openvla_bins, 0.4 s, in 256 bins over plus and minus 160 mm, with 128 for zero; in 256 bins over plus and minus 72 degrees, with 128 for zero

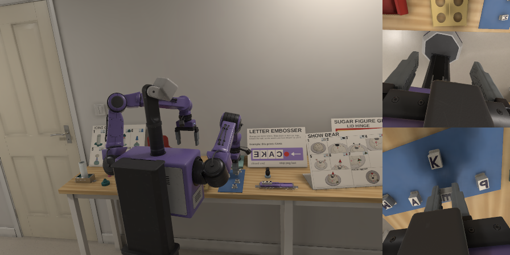R 266 259 1821, 10 95 28, 32 -30 90, 21. L -18 80 1630, 10 95 29, 92 2 -38, 94. Base. Camera 837, -9 -95 -29

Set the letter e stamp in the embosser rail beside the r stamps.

169 100 91 134 184 145 0 128 128 128 128 128 128 255 128 128 128
